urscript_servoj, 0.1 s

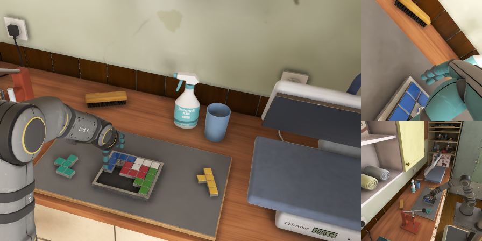R joints -18 17 -16 119 17 8 -13, 517 31 917, 1 -1 -100, 100 2 1, 81, tips 12 -9 103, 18 87 105, 4 88 105. Torso joints 536. Base. Camera -159 -302 1656, 76 16 -62, 26 -96 8
servoj([-0.3092, 0.2905, -0.2796, 2.0701, 0.2940, 0.1434, -0.2280])
rq_move(0)
set_thumb([0.012, -0.009, 0.103])
set_index([0.018, 0.087, 0.105])
set_middle([0.004, 0.088, 0.105])
set_torso([0.536])
set_base([0.000, 0.000, 0.0000])

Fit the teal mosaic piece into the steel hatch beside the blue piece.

servoj([-0.7537, 0.2738, -0.6272, 2.1050, 0.1331, 0.1771, 0.1007])
set_thumb([0.012, -0.010, 0.103])
set_index([0.018, 0.088, 0.104])
set_middle([0.004, 0.090, 0.105])
set_base([0.000, 0.000, -0.0002])
